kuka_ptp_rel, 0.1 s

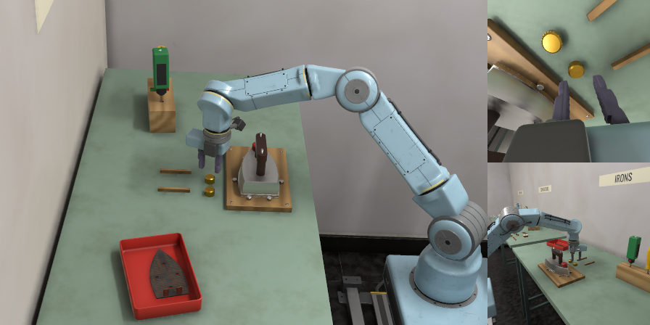R joints 37 44 33 71 -49 86 -93, 632 -201 47, -1 -1 -100, 91 -42 -1, 33. Torso joints 373. Base. Camera 665 1418 1165, -5 -83 -56, -100 2 6

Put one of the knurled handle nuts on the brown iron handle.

PTP_REL {A1 0.37, A2 0.42, A3 0.74, A4 0.71, A5 -0.44, A6 -0.89, A7 1.03}
